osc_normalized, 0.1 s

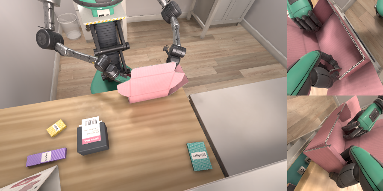R 552 -22 772, 39 -9 -92, 22 98 0, 4, tips 15 36 123, 21 54 125, 5 56 124, -12 58 121, -28 58 109. L 579 197 779, 24 27 -93, -6 96 27, 18, tips 16 -50 120, 24 -65 124, 5 -100 125, -12 -70 122, -27 -72 109. Base. Camera 980 -136 1447, -48 24 -84, 37 93 5

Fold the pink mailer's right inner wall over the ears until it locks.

[-0.003, 0.001, -0.001, -0.024, -0.087, 0.004, 1.00, -0.002, -0.022, 0.016, 0.002, 0.013, 0.007, 0.000, 0.000, 0.000, 0.000, 0.000, 0.000, 0.000, 0.000, 0.000, 0.000, 0.000, 0.000, 0.000, 0.000, 0.000, 0.95, 0.000, 0.000, 0.000, 0.000, 0.000, 0.000, 0.000, 0.000, 0.000, 0.000, 0.000, 0.000, 0.000, 0.000, 0.000, 0.000, 0.000, 0.000]
